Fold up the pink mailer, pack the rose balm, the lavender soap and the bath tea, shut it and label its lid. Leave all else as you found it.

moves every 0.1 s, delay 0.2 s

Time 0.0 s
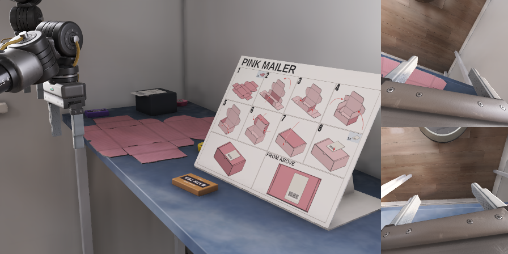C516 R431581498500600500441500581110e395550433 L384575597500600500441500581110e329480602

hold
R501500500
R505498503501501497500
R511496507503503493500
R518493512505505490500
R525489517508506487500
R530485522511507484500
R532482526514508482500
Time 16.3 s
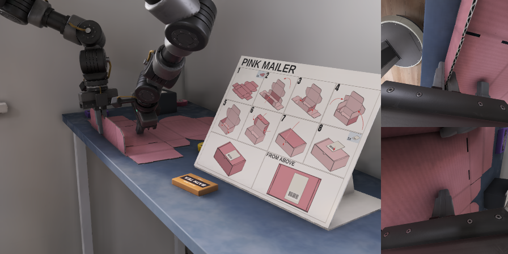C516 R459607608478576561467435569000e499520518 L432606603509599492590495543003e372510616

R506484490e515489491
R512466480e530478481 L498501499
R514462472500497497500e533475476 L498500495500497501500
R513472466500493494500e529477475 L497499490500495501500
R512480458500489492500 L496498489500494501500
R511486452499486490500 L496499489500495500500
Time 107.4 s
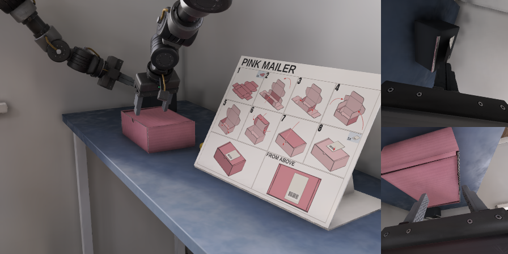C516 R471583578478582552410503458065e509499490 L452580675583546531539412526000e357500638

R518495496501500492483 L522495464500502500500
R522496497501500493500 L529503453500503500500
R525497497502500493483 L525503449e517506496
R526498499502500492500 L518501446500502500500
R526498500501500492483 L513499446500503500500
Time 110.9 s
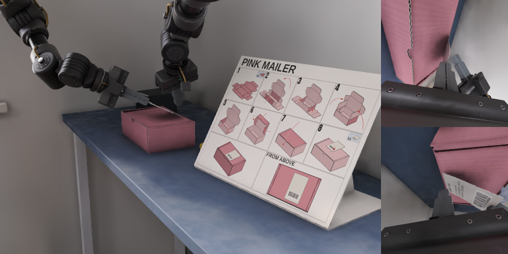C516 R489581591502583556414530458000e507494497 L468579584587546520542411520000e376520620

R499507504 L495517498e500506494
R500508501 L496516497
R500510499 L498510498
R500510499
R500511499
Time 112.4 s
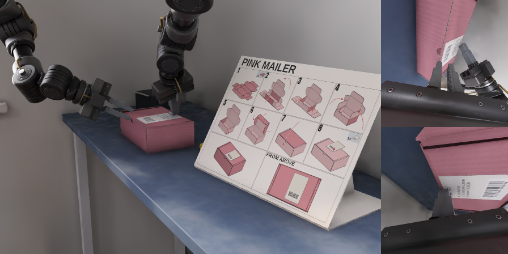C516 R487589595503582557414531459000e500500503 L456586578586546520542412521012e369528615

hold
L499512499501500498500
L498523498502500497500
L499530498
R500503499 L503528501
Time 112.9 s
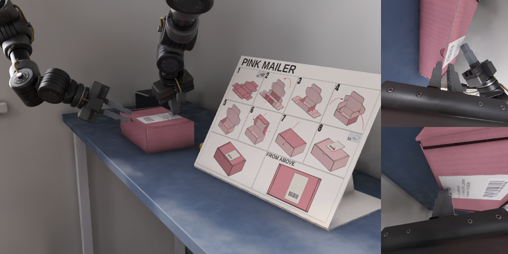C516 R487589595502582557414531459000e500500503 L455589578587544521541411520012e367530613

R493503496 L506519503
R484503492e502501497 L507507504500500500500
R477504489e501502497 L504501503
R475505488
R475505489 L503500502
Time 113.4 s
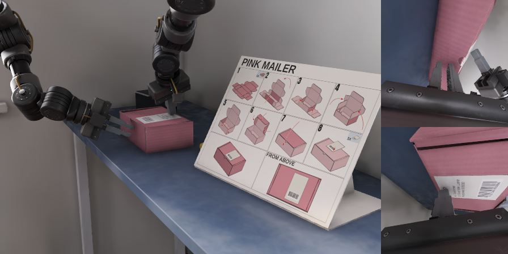C516 R484589593504582557414532460000e500500502 L457598578588543521539410519012e367534607

R475505489
R473505488
R473505487
R473505487e497505500
R475505489e497504500
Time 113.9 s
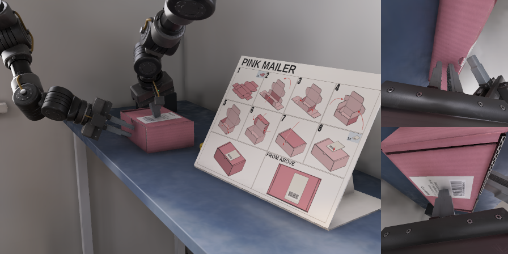C516 R473589588504582557414533460000e501503500 L457599578588543521539410519012e368534607

R482505493
hold
hold
R495504498
R496502498 L500499500500500500504
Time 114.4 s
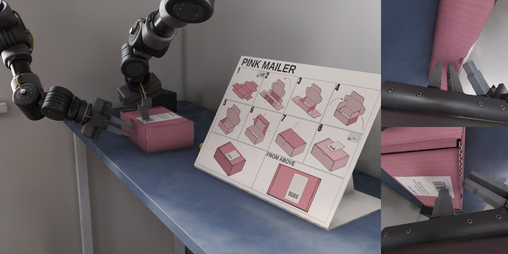C516 R466590585504582557414533460000e500504499 L457598578588543521539410519012e368534607

R496494497 L493498497e499500502
R498485496499499501515 L487494495500500500511
R503476494 L483484499
R507471489500500500529 L484470505500500500508
R510469482e519478486 L487458510
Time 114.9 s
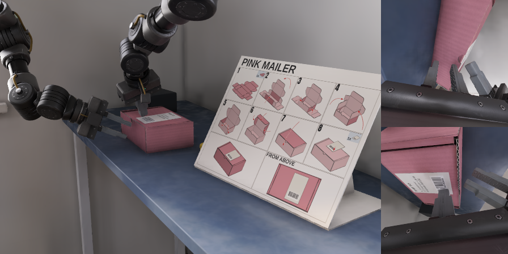C516 R465586584503582557414531459006e501503499 L454597577588543521540410519026e367534608

R514467478500500501512e522475482 L489452514500500499506e479482524
R516468475e522475478 L490449517
R515471475 L491452516
R510482484 L495469510
R504494495 L499489503
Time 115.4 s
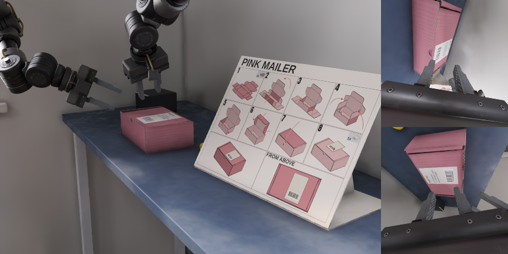C516 R472569573502582557414531459040e511492491 L447574584588543521540410519040e357526619

R500500500
hold
hold
hold
L499500499
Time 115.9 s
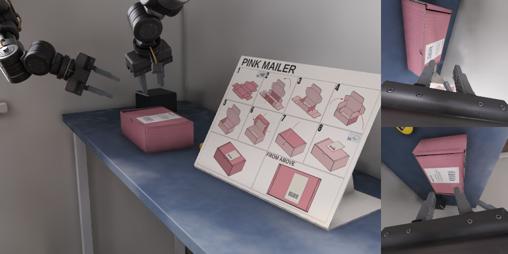C516 R473566570502582557414531459040e514488487 L446568586588543521539410519040e355523623

hold
hold
hold
hold
hold
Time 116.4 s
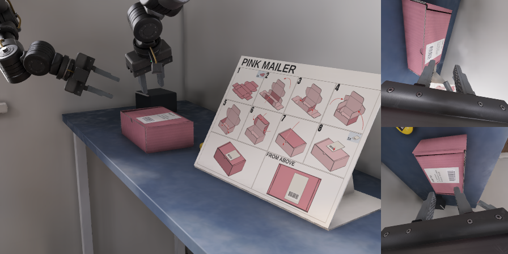C516 R473566570502582557414531459040e514488487 L446568585588543521539410519040e355523623

hold
hold
hold
hold
hold
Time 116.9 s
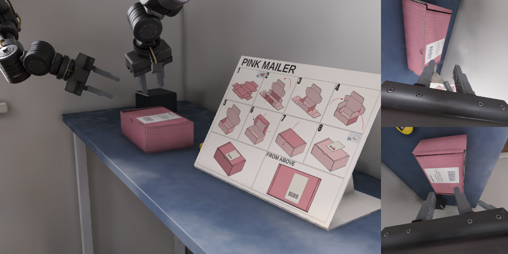C516 R473566570502582557414531459040e514488487 L446568585588543521539410519040e355523623

done
